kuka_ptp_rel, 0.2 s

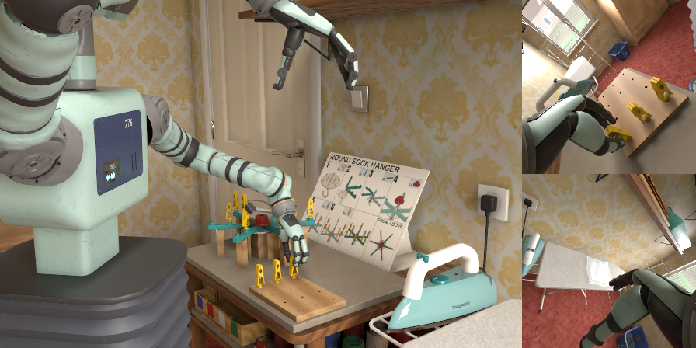R joints 122 69 -79 107 -118 102 -146, 452 -147 538, 0 0 -100, 100 0 0, 81, tips 13 -10 103, 18 89 104, 3 90 105. L joints -8 67 -12 111 95 -53 -20, 341 357 81, 0 0 -100, -69 73 0, 22, tips 13 -22 105, 18 -57 105, 3 -57 105. Torso joints 335. Base. Camera 534 -905 567, -20 96 -20, 98 20 -3

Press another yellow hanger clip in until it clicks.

R: PTP_REL {A1 -0.23, A2 0.07, A3 0.00, A4 0.23, A5 -0.06, A6 -0.18, A7 0.21}
L: PTP_REL {A1 0.04, A2 -2.72, A3 -0.52, A4 -1.81, A5 -1.37, A6 -0.30, A7 -1.62}
L: GRIP(21.9)
SET_torso({t1 1.5})
